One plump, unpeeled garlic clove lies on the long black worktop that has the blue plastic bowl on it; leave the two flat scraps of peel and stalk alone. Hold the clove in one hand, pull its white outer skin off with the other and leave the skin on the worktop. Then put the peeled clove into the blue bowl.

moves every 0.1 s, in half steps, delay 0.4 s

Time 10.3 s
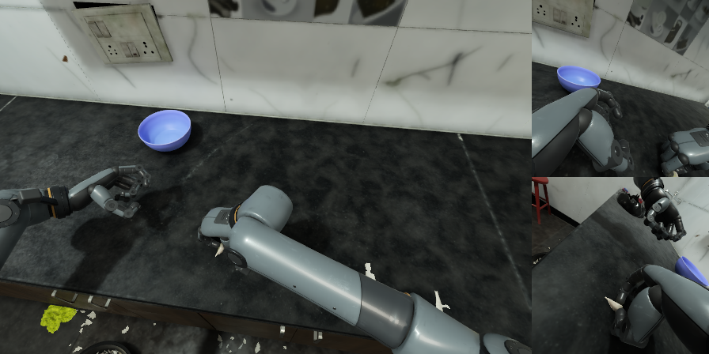C553 R476646313499600500408499538000t518533607i525555609m506544566r487541558e566591247 L435622329586550488487500401022t517480608i526427609m506456575r487460567e376612222

R500478500m500500502r500500502
R502480501
Rm500500502
R500496500
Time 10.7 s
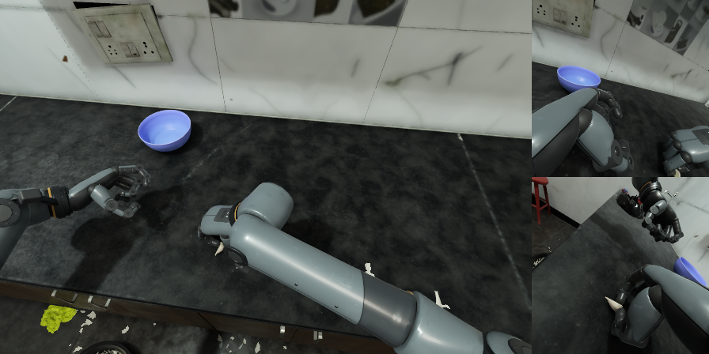C553 R476644313499600500408500538000t517533607i525555609m506544566r487542558e566590247 L435622329586550488487500401022t517480608i526427609m506456575r487460567e376612222

hold
hold
R501498503502500505500 L507502499499500497500
R503496504502498513500 L515504497498500495500
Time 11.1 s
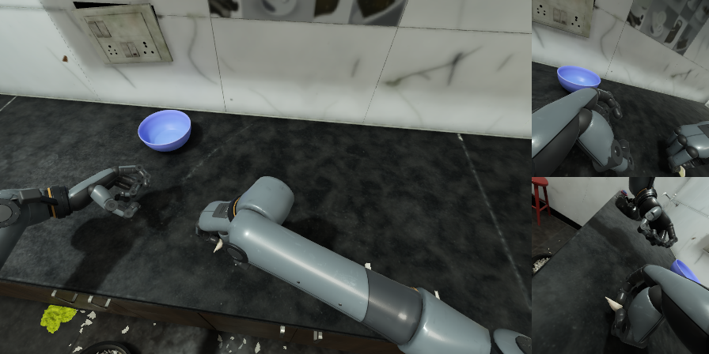C553 R476640313499600500408500538000t517533607i525555609m506544568r487542560e567589248 L435622329586550488487500401022t517480608i526427609m506456575r487460567e376612222

R503492506504496518500 L522506494497500494500
R502490508505494524500 L526506494496498491500
R504490509504494525500 L528506495496498491500
R504492509504494525500 L529508493496500491500
R501492510504494525500 L527508492496500491500
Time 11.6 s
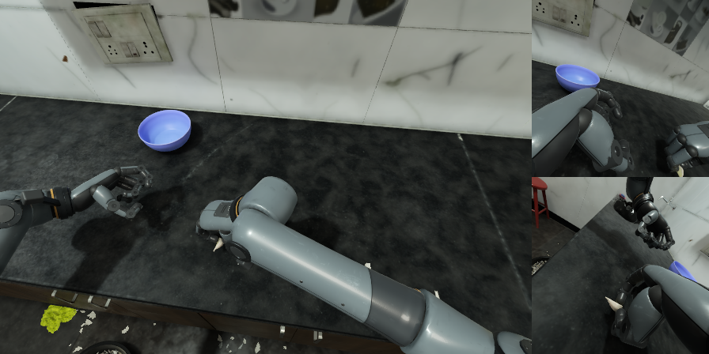C553 R476640313495600501407495537000t517533607i525555609m506544568r487542560e568589247 L437622328587548488487499401022t517480608i526427609m506456575r487460567e377612222

R504492509504496525500 L526508494496498491500
R504490509505496524500 L526508494496498491500
R504490509505494524500 L529508493496500491500
R501492510504494525500 L529508493496500491500
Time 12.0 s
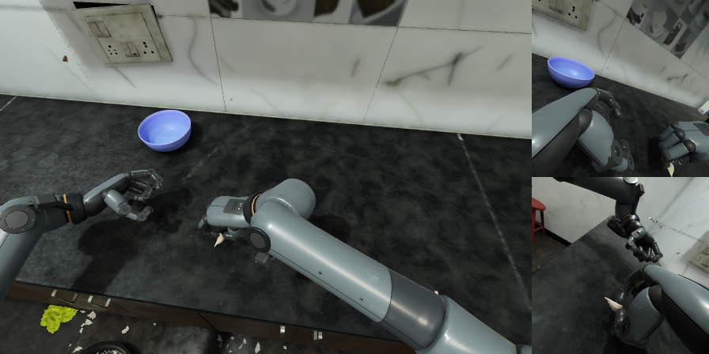C553 R476637315477597503408477533000t517533607i525555609m506544568r487542560e571588244 L443623327590542487487497401022t517480608i526427609m506456575r487460567e380614221

R503492511504496525500 L526506494498498492500
R501492510504494525500 L526508494496498491500
R502492508505494524500 L529508493496500491500
R504492509504494525500 L528508495496500491500
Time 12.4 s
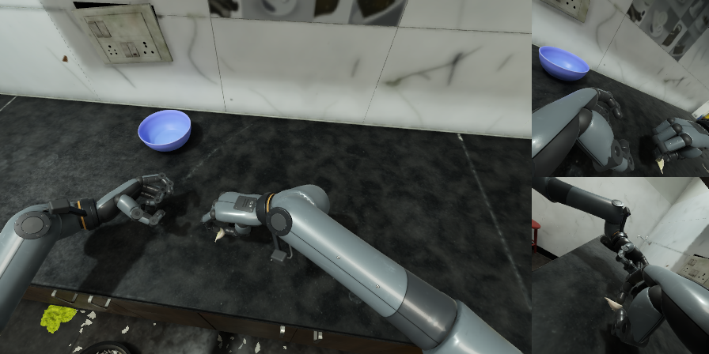C553 R476635318460591506413460528000t517533607i525555609m506544568r487542560e571589241 L449625326593535486487495401022t517480608i526427609m506456575r487460567e384615220

R503492511504494525500 L528508495496498491500
R501492510506496526500 L527508492496498491500
R501492510505496524500 L527506492496498491500
R501492510505494524500 L529506493497500489500
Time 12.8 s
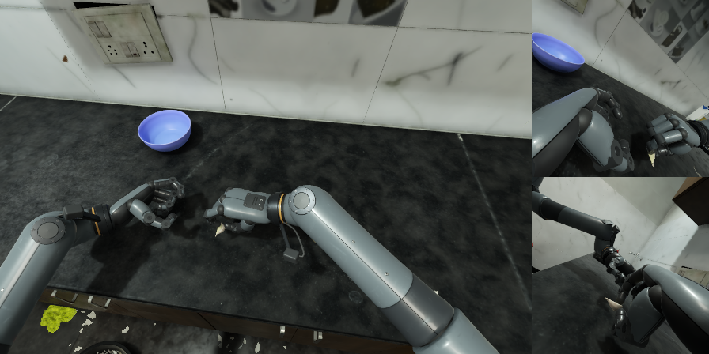C553 R476633320443582507421443523000t517533607i525555609m506544568r487542560e567594238 L455626324595528486488493401022t517480608i526427609m506456575r487460567e387616219

R501492510505494524500 L526508494498500492500e506502501
R502496508504496518500 L520506497498500495500e492498502
R502498505500498512500 L513502498497500496500e486498504
R499498502500498504500 Le492498502
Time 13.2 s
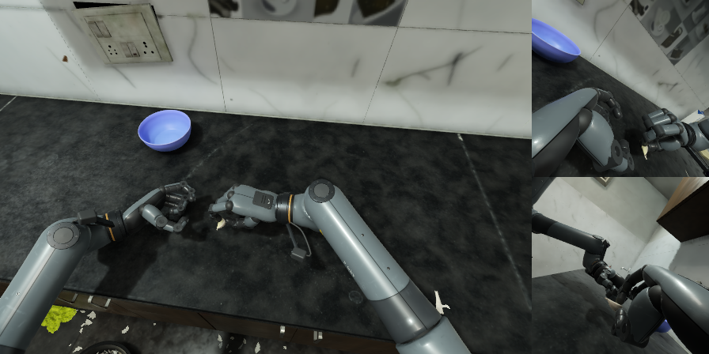C553 R476631322428569508432428518000t517533607i525555609m506544568r487542560e561601237 L462627323597521487488491401022t517480608i526427609m506456575r487460567e391617217

hold
R500500500
hold
hold
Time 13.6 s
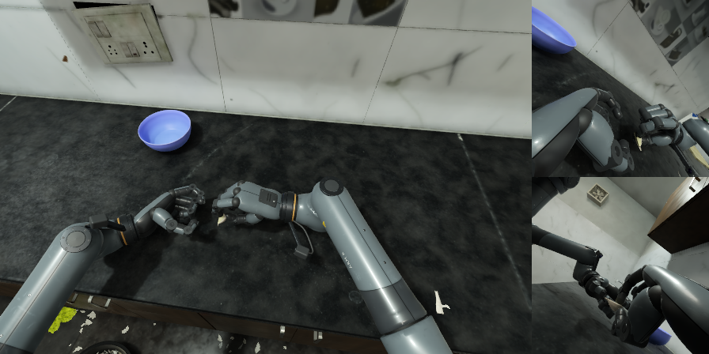C553 R476629324419559507443419514000t517533607i525555609m506544568r487542560e556604238 L466628322598516486488490401022t517480608i526427609m506456575r487460567e391617218

L505500498t500497500i500503500
L512500495501498503500t500497499i500502499
L517500494500498504500t501489497i500509497m500500497r500500498
L518500492502498505500t500497500i500503500m500500499r500501500
L521498491502498505500t500494498i499507498m500500499r500500499
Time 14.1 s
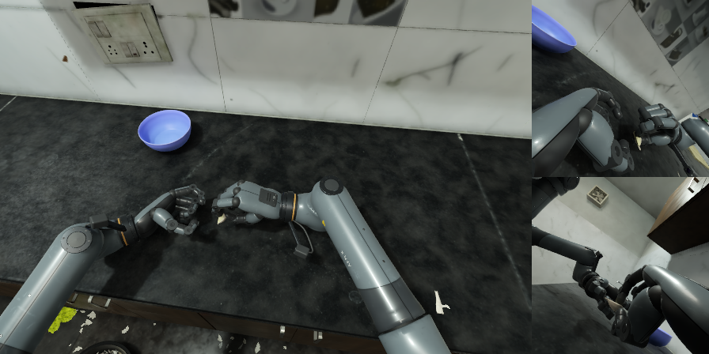C553 R476629324419558506443419513000t517533607i525555609m506544568r487542560e555604239 L466628322598516486488489401022t517480608i526427609m506456575r487460567e390617218

L520498493500498504500t499504501i500498502m500500502r500500501
L516498495500500504500t500499500i500502500m500500501r500499500e500500500
L509500496t500503502i500497502r500500501e489498503
Lt500502501i500498501e492498502
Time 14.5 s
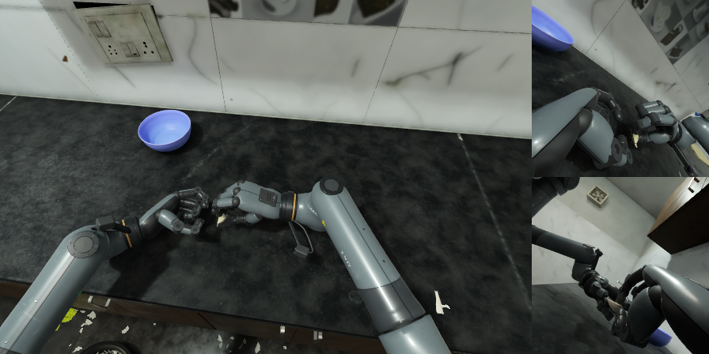C553 R476629324419558506443419513000t517533607i525555609m506544568r487542560e556604239 L470629321597519487489489401012t518473606i526434607m506456573r487460566e392617217

hold
L500498500t500501500
hold
hold
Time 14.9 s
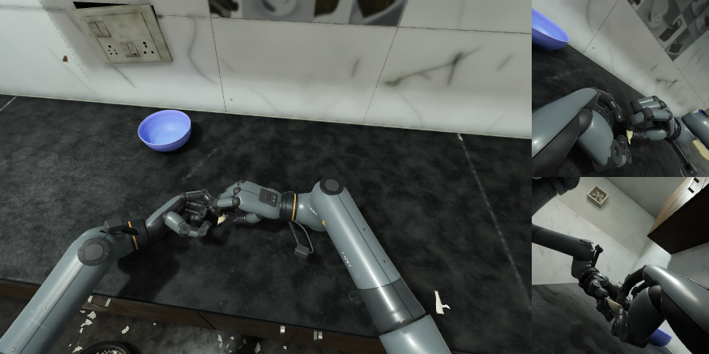C553 R476629324419558506443419513000t517533607i525555609m506544568r487542560e556604239 L473629320597522488490489401012t517473607i526434608m506456575r487460566e392617217

hold
L502500501497498501500
L504502500
L505502498496498500500
L505502498496498500500
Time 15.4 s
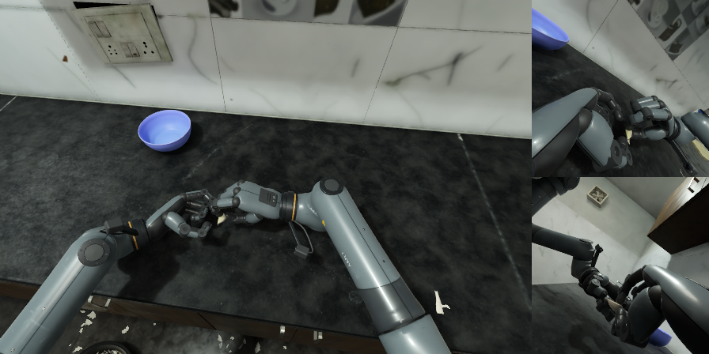C553 R476629324419558506443419513000t517533607i525555609m506544568r487542560e555604239 L473628320597522488490489401015t517476608i526432609m506456575r487460567e392617217

L505500498496498500500e496500503
Le487500507
L502500501497500501500
hold
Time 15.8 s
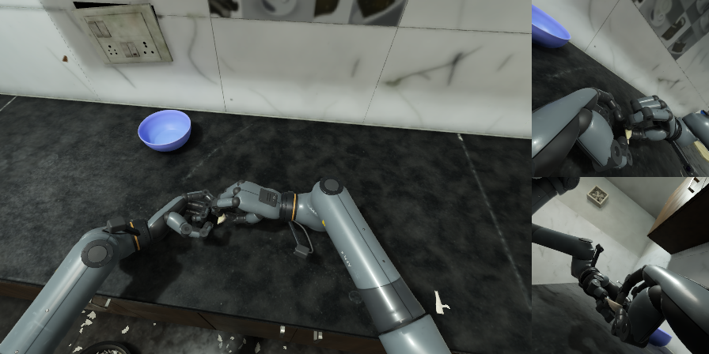C553 R476629324419558506443419513000t517533607i525555609m506544568r487542560e555604239 L474629320597522489492486401015t517476608i526432609m506456575r487460567e394617216

hold
hold
L501500498
hold
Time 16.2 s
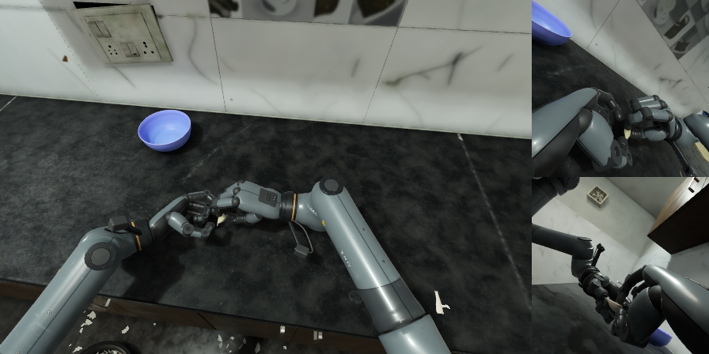C553 R476629324419558506443419513000t517533607i525555609m506544568r487542560e556604239 L474629320597521489492484402015t517476608i526432609m506456575r487460567e392617217

L501500498
L503502499
hold
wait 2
L501498498
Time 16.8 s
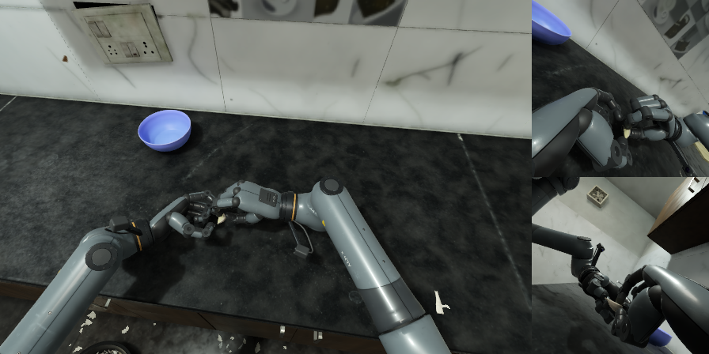C553 R476629324419558506443419513000t517533607i525555609m506544568r487542560e556604239 L475629319597522489492484402015t517476608i526432609m506456575r487460567e393617217

hold
L503500499
hold
L500500500
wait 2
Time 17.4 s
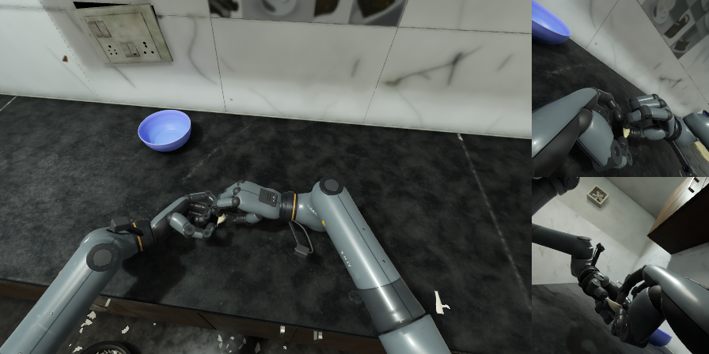C553 R476629324419558506443419513000t517533607i525555609m506544568r487542560e556604239 L475629319597522489492484402015t517476608i526432609m506456575r487460567e393617217

hold
L503500499
hold
hold
L500500500
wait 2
